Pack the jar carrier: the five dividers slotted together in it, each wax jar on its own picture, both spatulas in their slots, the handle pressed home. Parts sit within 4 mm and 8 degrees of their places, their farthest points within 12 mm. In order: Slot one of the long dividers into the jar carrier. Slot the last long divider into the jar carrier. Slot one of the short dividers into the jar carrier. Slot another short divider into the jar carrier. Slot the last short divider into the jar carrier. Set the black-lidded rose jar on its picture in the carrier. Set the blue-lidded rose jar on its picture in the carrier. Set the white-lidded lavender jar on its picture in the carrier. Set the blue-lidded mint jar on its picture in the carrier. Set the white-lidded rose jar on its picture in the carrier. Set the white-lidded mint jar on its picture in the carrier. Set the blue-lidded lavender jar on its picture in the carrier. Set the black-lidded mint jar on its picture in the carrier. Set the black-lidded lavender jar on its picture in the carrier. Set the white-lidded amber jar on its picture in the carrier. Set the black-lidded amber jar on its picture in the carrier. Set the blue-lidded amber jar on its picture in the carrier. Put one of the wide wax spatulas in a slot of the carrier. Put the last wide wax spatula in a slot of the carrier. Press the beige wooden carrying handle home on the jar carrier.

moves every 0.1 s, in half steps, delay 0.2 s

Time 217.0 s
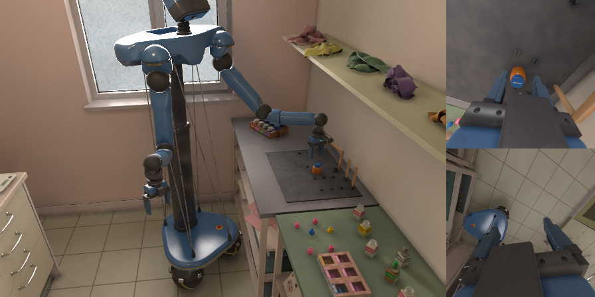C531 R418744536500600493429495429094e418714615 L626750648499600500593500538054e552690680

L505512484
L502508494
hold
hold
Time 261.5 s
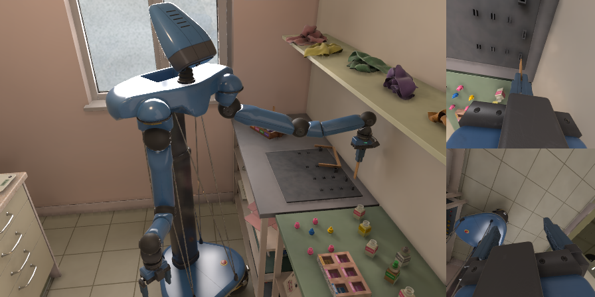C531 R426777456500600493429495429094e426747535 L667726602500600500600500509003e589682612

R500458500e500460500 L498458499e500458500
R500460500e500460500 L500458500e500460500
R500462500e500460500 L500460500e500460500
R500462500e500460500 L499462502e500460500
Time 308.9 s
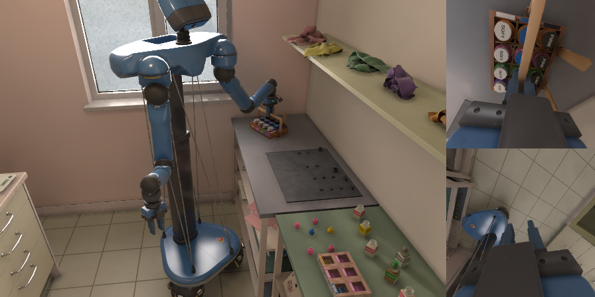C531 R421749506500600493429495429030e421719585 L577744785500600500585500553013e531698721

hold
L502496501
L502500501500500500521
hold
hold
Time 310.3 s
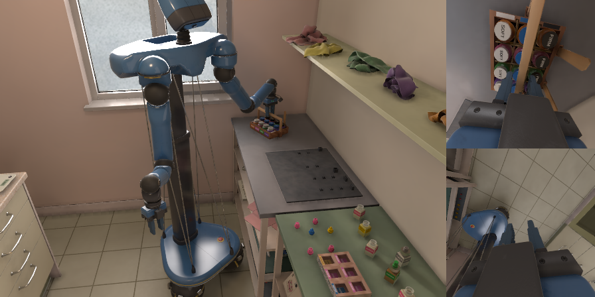C531 R421749506500600493429495429030e421719585 L577743785500600500585500553034e531697721

L489442486513500490500
L479454472523500485500
L467468452525500482500
L457478439522500482500
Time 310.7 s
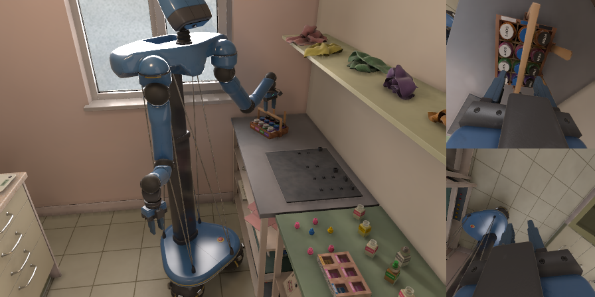C531 R421749506500600493429495429030e421719585 L576731783504600505585494553060e530699719

L458488440517500488500
L464494450511500493500
L474500466505500497500
L485502480
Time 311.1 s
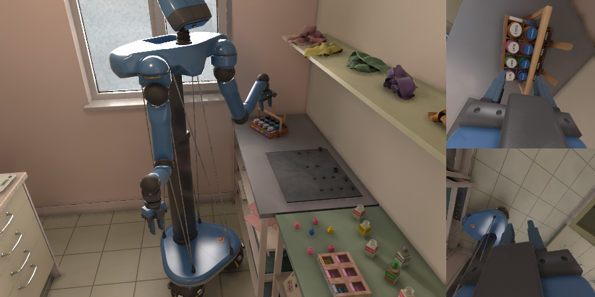C531 R421749506500600493429495429030e421719585 L568725772516596522583475550060e519711704

L495502491501500498500
hold
L498500499
hold
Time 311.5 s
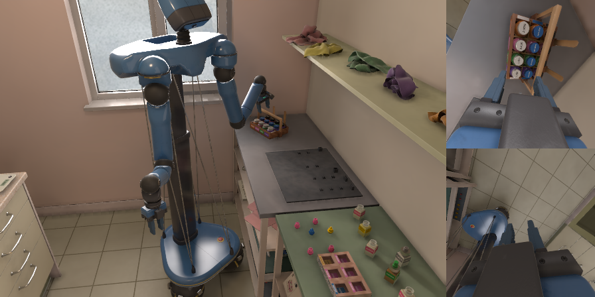C531 R421749506500600493429495429030e421719585 L564725766518595525582472550060e515714698

hold
hold
hold
hold
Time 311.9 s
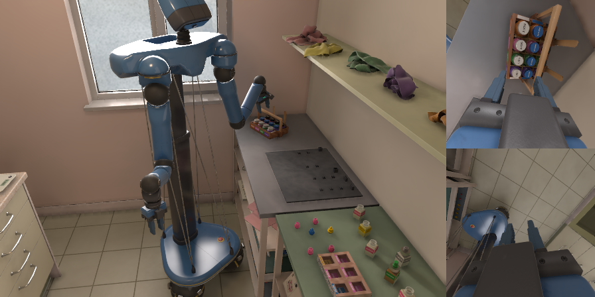C531 R421749506500600493429495429030e421719585 L564725766518595525582471550060e515714698

hold
hold
hold
hold
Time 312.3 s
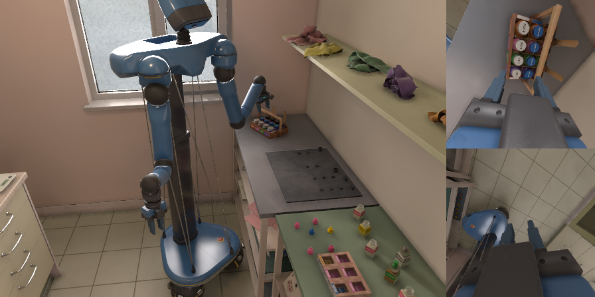C531 R421749506500600493429495429030e421719585 L564725766518595525582471550060e515714698

done
